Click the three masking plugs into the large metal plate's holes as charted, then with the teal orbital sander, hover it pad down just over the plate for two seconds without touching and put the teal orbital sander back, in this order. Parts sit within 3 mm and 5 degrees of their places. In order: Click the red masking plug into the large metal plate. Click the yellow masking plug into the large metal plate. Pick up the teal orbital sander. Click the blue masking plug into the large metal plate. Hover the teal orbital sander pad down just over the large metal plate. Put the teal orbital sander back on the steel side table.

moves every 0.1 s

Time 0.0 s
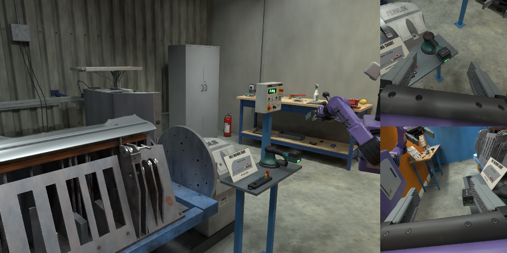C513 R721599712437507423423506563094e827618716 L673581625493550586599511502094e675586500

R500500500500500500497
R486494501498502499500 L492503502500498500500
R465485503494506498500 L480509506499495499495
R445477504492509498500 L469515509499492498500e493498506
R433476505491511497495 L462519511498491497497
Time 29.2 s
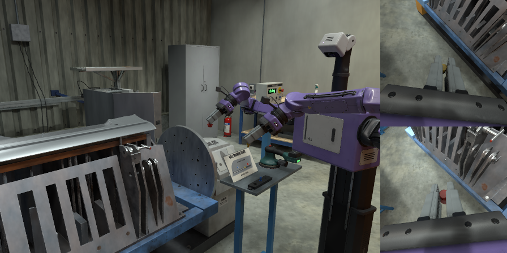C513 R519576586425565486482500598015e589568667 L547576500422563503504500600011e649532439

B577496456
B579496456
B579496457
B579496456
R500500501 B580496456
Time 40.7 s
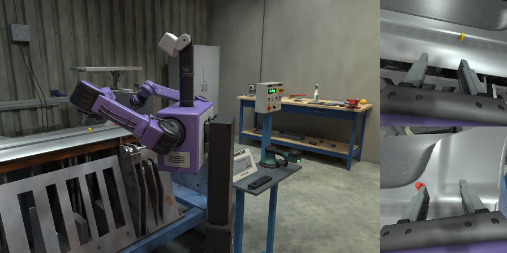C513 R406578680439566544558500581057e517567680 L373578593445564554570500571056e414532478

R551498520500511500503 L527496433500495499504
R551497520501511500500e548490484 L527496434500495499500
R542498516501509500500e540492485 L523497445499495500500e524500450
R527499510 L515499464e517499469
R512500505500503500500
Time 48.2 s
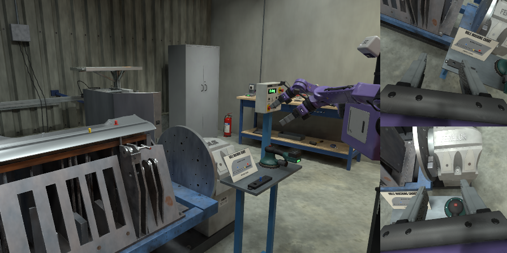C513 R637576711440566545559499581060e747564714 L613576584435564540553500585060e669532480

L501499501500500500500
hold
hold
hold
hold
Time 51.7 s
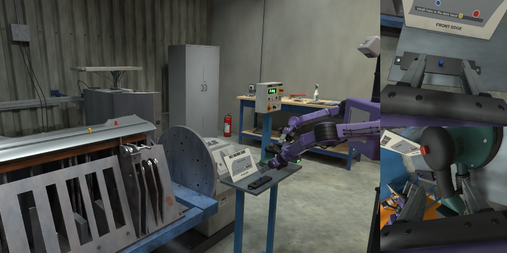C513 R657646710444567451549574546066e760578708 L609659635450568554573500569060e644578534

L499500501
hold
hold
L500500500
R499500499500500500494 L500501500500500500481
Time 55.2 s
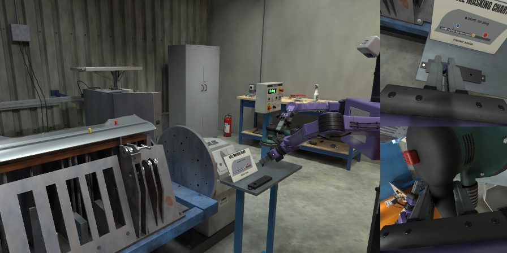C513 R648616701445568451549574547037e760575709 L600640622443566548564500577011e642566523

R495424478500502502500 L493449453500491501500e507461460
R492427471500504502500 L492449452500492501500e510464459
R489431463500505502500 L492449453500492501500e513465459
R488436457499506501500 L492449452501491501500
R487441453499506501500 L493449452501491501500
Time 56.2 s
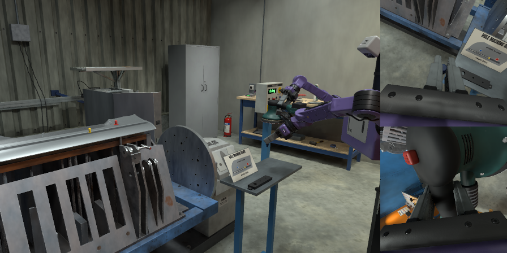C513 R637569668438568460556573538037e744570715 L594600585431564534545500590011e656540491

R487446447499505501500 L493449453501492501500
R486446448499506502500 L493449453501492501500
R486447448500505502500 L493449452501491501500
R487449451500505502500 L493451454500491501500
R492462464 L495464466
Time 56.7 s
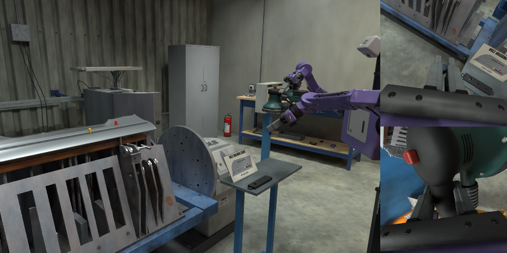C513 R631550648435568466559573534037e719560716 L591580567426562527534500594011e668535478

R497477479 L498479481
hold
R502495501
hold
hold
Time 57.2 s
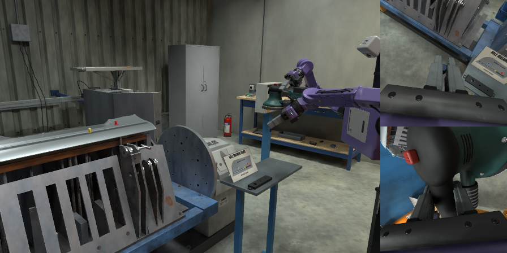C513 R630547645434567466558574533037e713557714 L591576564426562525532500595011e671535475

hold
L501500497501500500500
L502499496
L502499497
hold
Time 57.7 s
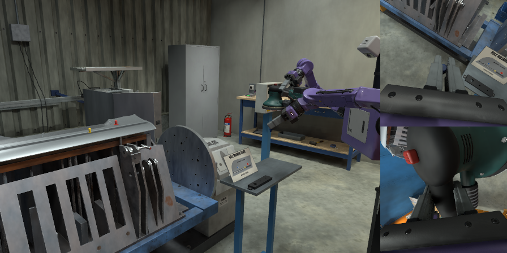C513 R630547645434567466559574533037e713557714 L591576563426562526532500595011e671535475

hold
hold
hold
B503500503
B509500510
B520500519
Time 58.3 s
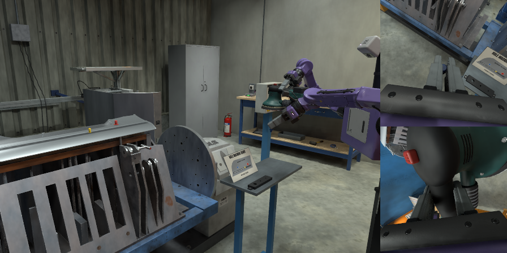C513 R629546643435567465558574534037e709557714 L591576561425562524531500595011e672535474

B531501527
R495498496 L496502496 B541501533
Re497503500 B549501541
R498497498 B557501549
L501500498 B563502558
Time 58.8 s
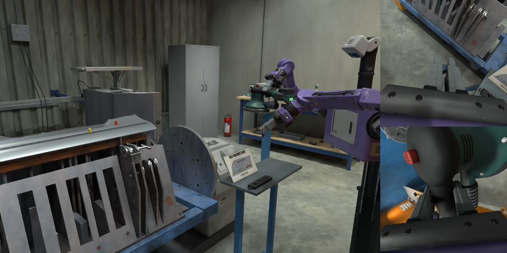C513 R602547627440567456553574542037e666558708 L576576540423562514517500599011e668535464

B567502566
R501496496 B570503571
B572503573
B571503575
B569503573
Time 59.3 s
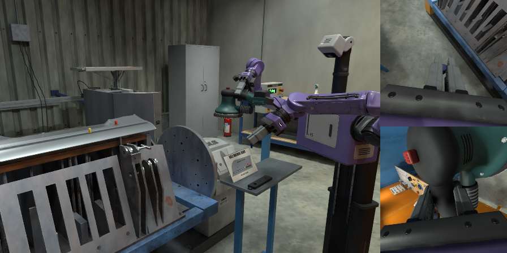C513 R555547586455567442539574555037e601558684 L554577496422562492490500599011e664535449

L504498499 B565503571
B561503566
B554502559
L504498501 B546502550
R505495503 B537501540
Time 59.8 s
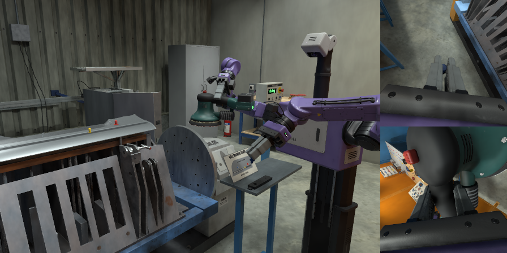C513 R528547545468568433526574562037e552558651 L547577456426563476468499595011e665535436

B527500530
R506494506 L504497504 B516500517
B507500508
B505500499
L503497503 B509500492
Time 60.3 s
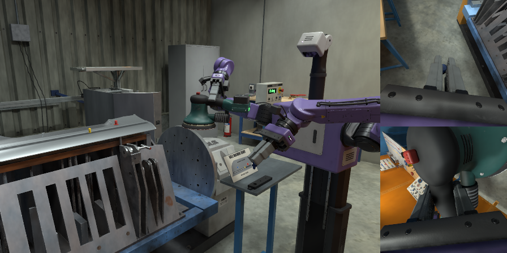C513 R523547535472567432523574563037e540558641 L546576447427562471463500593011e664535432

R501496502 B517500486
B524499480
B531499473
R498498500 B538499467
R501496503499501500500 L500499502 B544498463
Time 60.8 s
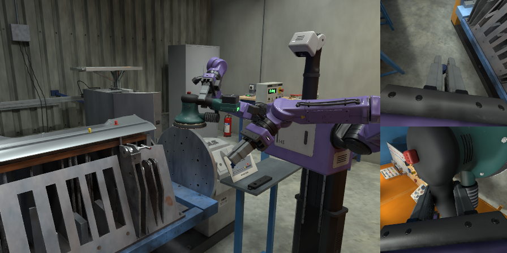C513 R510547537467567434528574561037e536558642 L527576448425562477470500595011e644535424

L501499502 B549498457
B554497454
B560497451
B564497447
B568496444
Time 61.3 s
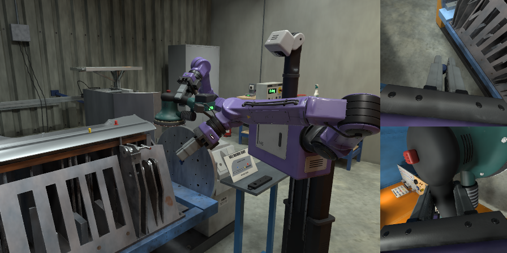C513 R485546547455567441538574555037e527558646 L486576456422562490487500599011e596535413

B571496440
L501499502 B573496438
B575496438
B577495435
B578495434
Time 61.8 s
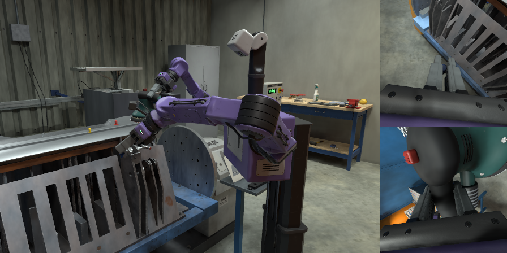C513 R456546563445567451548574547037e517558652 L439576474422562506507500600011e532535410

B578495435
B577495436
B576495437
B574495438
B572496441
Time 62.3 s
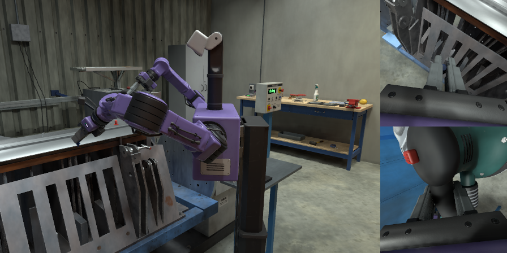C513 R428547589435567465558574534037e508558661 L390577506426562524530500595011e466535422

B569496443
B566496446
B561496448
B556497453
B551497458
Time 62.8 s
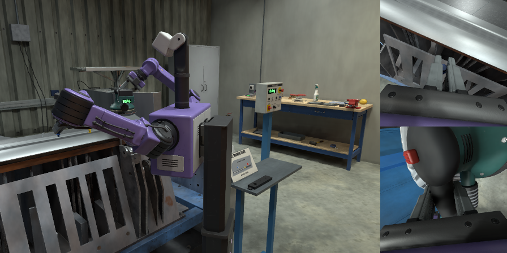C513 R407547618429567480564574521037e502558670 L353577546433563539550500587011e415535443

B546498463
L503498497 B541498467
B534498473
B528499478
B520499486
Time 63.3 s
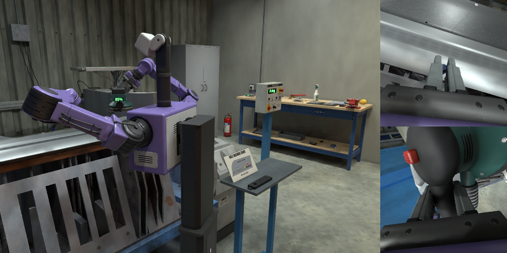C513 R399547636427567488566574513037e499558676 L336577570438563547560500580011e386535461

R504495496 L503498496 B514499491
B507499494
hold
hold
hold
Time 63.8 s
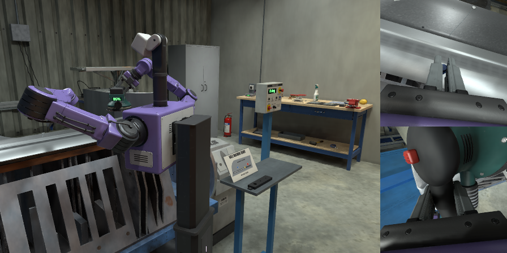C513 R397547638427567490566574512037e497558677 L334577573438562548561500579011e382535464

hold
L501499500
hold
hold
hold
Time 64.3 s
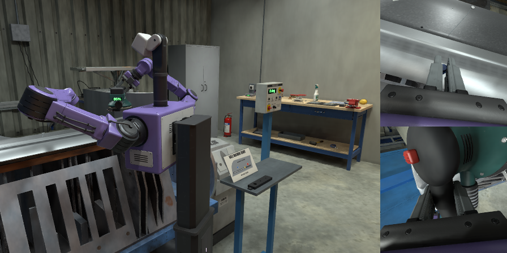C513 R398547638427567490566574512037e498558677 L334577574438562548561500579011e381535464

R503495498500500500500 L484502506500499500500 B500500500
L466506515499497499500
R502496499 L451510522499496498500
L446511525499495498500
L445511526499495498500
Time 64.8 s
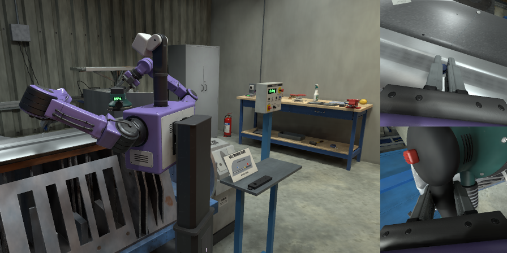C513 R398546638427568490567574512037e498558677 L323579578438564546559500581011e377535474

L446511525499495499500
L448513524499496499500
L449516524499496499500
L449519525499496499500
L452521525499495499500
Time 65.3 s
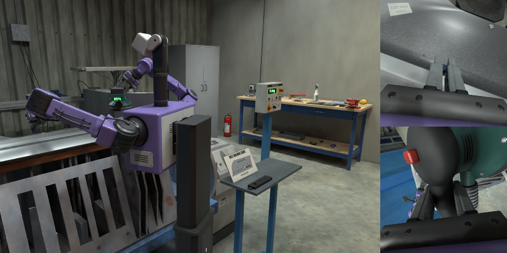C513 R398547638427568490567574512037e498558677 L299585590437567540553500585011e371541493

L466516518
hold
L495502502
hold
hold
